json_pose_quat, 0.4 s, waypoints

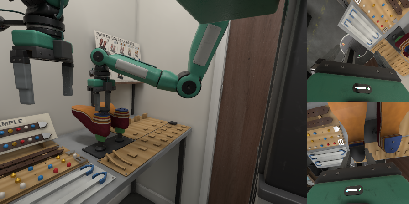R 501 -66 205, 0 0 -100, 2 -100 0, 43. L 340 194 300, 0 0 -100, 50 -86 0, 110. Base. Camera -37 343 353, 55 -82 -18, -83 -56 5
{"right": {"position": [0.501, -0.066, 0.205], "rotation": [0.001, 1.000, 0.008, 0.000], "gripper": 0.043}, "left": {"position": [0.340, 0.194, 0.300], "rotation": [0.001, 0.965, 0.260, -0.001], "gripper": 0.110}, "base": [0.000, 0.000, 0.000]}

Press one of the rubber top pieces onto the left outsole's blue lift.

{"right": {"position": [0.503, -0.063, 0.205], "rotation": [0.000, 1.000, 0.008, 0.001], "gripper": 0.034}, "left": {"position": [0.340, 0.193, 0.300]}}
